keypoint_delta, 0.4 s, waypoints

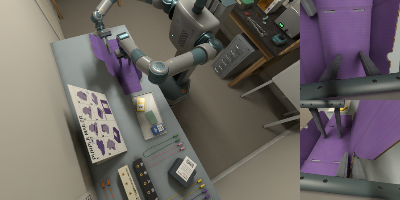R -224 923 770, 34 57 -75, -93 11 -34, 12. L -93 946 684, 0 100 0, 89 0 45, 59. Base. Camera 960, 10 92 38, 99 -11 0

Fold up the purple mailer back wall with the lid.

R505512504483503494505499502 L504517501503500501494499499 B500500500
